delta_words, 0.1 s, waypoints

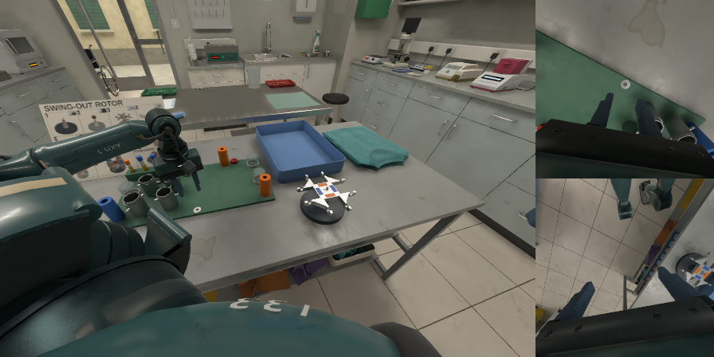R 351 159 86, 0 100 0, -82 0 57, 110. L -240 383 391, 0 100 1, -87 0 -49, 40. Base. Head 35 41. Camera 491, 0 66 76, 100 0 0

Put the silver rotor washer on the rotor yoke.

R right 0 L right 1 down 56 near 1 cw 1 B500500500 E496498
